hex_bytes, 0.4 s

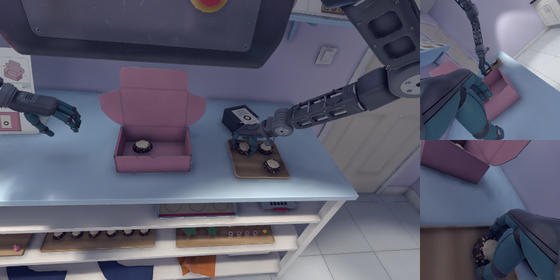R 216 604 692, 5 99 11, -80 -3 60, 58, tips 15 9 125, 23 81 125, 6 83 125, -10 40 61. L -378 470 539, 29 94 19, -94 31 -9, 62, tips 15 -8 125, 21 -86 126, 4 -86 125, -13 -86 122. Base. Camera 624, 8 64 76, 99 -13 0

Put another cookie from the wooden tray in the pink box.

7EB80275E8008008008D48008008008008008008008008008008007E3800800800800800800588800800800800800800800800800800800800800800800
